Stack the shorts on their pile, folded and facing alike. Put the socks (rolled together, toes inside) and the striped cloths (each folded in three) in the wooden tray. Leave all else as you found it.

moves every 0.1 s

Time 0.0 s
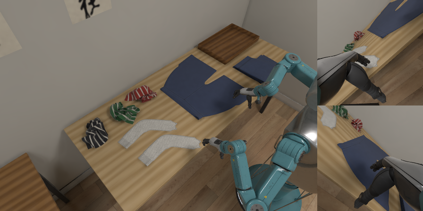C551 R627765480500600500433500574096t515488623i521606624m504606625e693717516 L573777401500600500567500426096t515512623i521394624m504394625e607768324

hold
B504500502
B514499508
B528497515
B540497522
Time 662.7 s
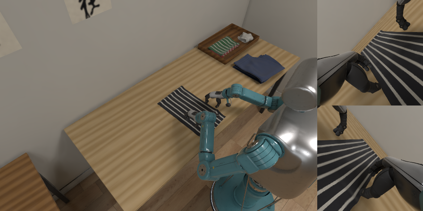C551 R584786492495600503417494556054t515512625i521582626m504582626e676761469 L547786456496600505560506420054t515487625i521419625m504419625e559759363

R494522512498503497500 L494522509497501498500i500499500
R494522511498503497500 L494521508498501498500t500501500m500499500
R496517507 L496516505499501498500
R499510502 L498511502
R500507500500500500500 L500508501500500500500
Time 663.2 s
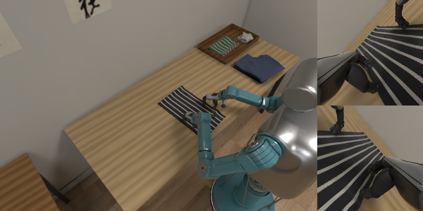C551 R582795496498600501419498558055t515512625i521582626m504582626e673761469 L545795458499600502559502419056t515489625i521418625m504418625e559759365

R500507500 L500507500
R500508500 L500507500
R500507500t501501500m500499500 L500507500t500498500i500502500m500502500
R499504500t501505500i500497500m500498500 L500504501t500495500i500503500
R499503501t501503500i500498500m500497500 L499503501t500497500i500502500m500502500
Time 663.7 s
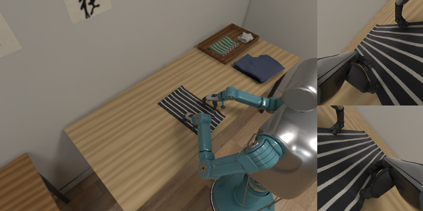C551 R582797496499600501419498558053t515512625i521581626m504581626e673761468 L546797459499600502559502419053t515488625i521420626m504419625e560759365

R498503502t501505500i500497500 L498503502t501495500i500503500
R498503502t501513499i500493499m500496499 L498503502t501487499i500507499m500504499
R498503502t502521497i499488498m500494498 L498503502t502480497i499512498m500507499
R498503502t502521496i499488498m500493498 L498503502t502479496i499512498m500508499
R498502503t501517496i500489498m500492499 L498502502t501483496i500511498m500508499
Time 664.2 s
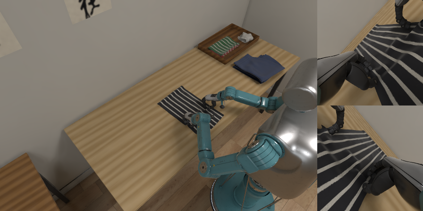C551 R581798496499600501419499558024t516532622i520568624m504573624e672761468 L545797460499600502559502419024t517468622i520433624m504427624e560759366

R498501502t501511498i500492499m500492500 L498501502501500501500t500489498i500508499m500508499
R498500502t500505500 L498501502t500496500
R498500502t500500501m500496500e500497505 Lt500500501m500504500
R498501502t499497501i500500501m500497500e501497505 L499500502t499514504i501492503m500498502
R498501502500501501500t499497501e500498503 L498500502t499512503i501494502m500499502
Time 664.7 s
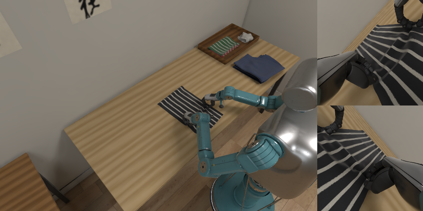C551 R580798497498600501419498558011t516537621i521562623m504565624e672760470 L544797461498600503559503419019t516467623i521435625m504433624e560759367

Rt499496502i500502501m500500501 L498500502t499510503
R498501501t499492503i501504502m500501502 L498502502t499503502i500501501m500501501
R498501502t499496502i500502501m500502501 Lt500498500i500501500
R498501502t500503500i500497500m500499500 L499503501t501490498i499506499m500503499
R498502501501500500500t501510497i500492498m500496499 L498503502t501482495i499511497m500506498
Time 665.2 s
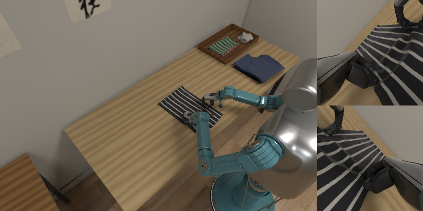C551 R579798498498600501419497559014t516535623i521562625m504565625e671759470 L543797462498600502559503419017t516467623i521437625m504434625e560759368

R498502501t501511497i500492498 L498502502501500501500t502481494i499511496m500507497
R499502501t500506498i500496499
Rt500501500i500499500 Lt500495499i500503500m500503500
Rt499498501i500501500 Lt500499500i500502500m500500501
Rt499496502i500502501m500501501 Lt500501501i500501501
Rt499496502 Lt500502501
Lt500502501
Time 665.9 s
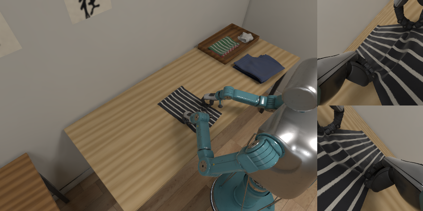C551 R578798498497600502419496559007t516539623i521560625m504562625e671759470 L543798462497600503559504419003t516459622i520443624m504440624e560759368

Rt499496501 Lt499503502i500499501m500499501
Rm500499500 Lt499504502i501498501
hold
Lm500501500
Rt499496501
Ri500501500 Lm500501500
R500498500m500501500 L500499500t500504501i500499501m500499501
R501494500t500494501i500502500 L500495500t500505501i500498501
R500494500t500491501i500505500m500505500 L499494501t500511501i500493501m500494501
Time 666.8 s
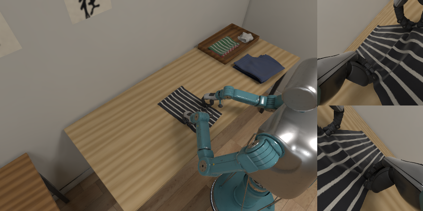C551 R578797498498600502419497559012t515534624i521562625m504562625e671759470 L543797462497600503559504419010t515464624i521440626m504439625e560759368

Rt500495501i500502501m500502501 Lt500504500i500499500m500499500
Rt500492501i500506501m500506501 L499499502t500507500i500495500m500495500
Rt500498500i500502500m500502500 L499500502499500499500t500501500i500500499m500500499
R499500500499500499500t500493500i500507500m500506500 L499500502t500506500i500494500m500494500
Rt500500499i500500499m500499500 L499500502t500501500i500499500m500499500
